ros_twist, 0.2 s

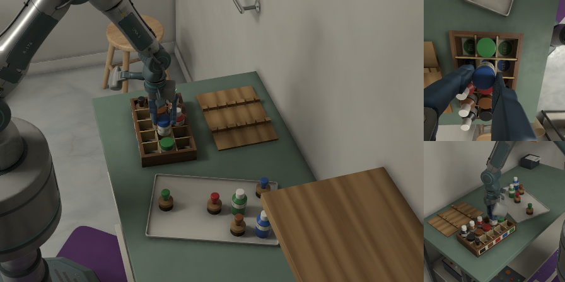R 523 -35 113, 0 0 -100, -80 59 0, 41. Base. Camera -156 -1238 1432, 42 56 -72, 82 -57 4

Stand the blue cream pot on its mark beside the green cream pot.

twist: {linear: {x: 0.006, y: -0.008, z: -0.033}, angular: {x: 0.00, y: 0.00, z: 0.00}}
gripper: {position: 0.038}
cmd_vel: {linear: {x: 0.000, y: 0.000}, angular: {z: 0.00}}
